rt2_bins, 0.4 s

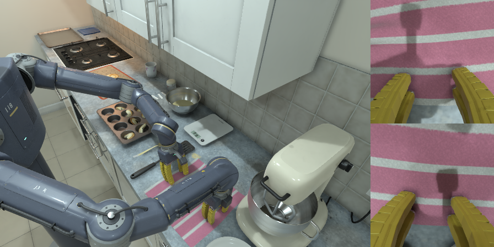R 734 -310 908, 0 0 -100, 86 52 0, 48. L 618 -123 912, 14 -23 -96, -86 -52 0, 56. Camera 538 -737 1719, 14 76 -64, 98 -18 1

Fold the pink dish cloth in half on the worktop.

0 127 129 128 128 128 128 166 128 128 128 128 128 128 130
